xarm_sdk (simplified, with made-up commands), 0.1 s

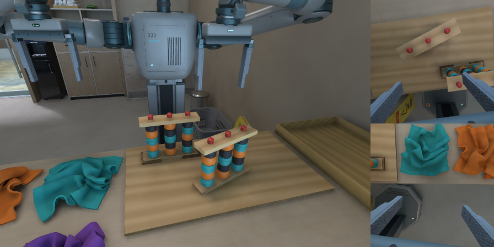R 434 -357 313, 0 0 -100, 0 -100 0, 128. L 532 159 310, 0 -1 -100, 14 -99 1, 127. Base. Camera 1102 -14 495, -87 10 -48, 11 99 2
right.set_servo_cartesian([434.0, -357.3, 312.7, -180.0, 0.1, 0.0])
right.set_gripper_position(850)
left.set_servo_cartesian([531.9, 158.8, 310.1, 179.3, 0.1, 7.9])
left.set_gripper_position(846)
base.move(0.0, 0.0, 0.0)

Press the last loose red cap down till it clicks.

right.set_servo_cartesian([433.7, -357.2, 312.4, -179.9, 0.2, 0.0])
left.set_servo_cartesian([552.7, 196.9, 317.0, 179.6, 0.0, 8.0])
left.set_gripper_position(850)
base.move(0.1, -0.1, 0.0)
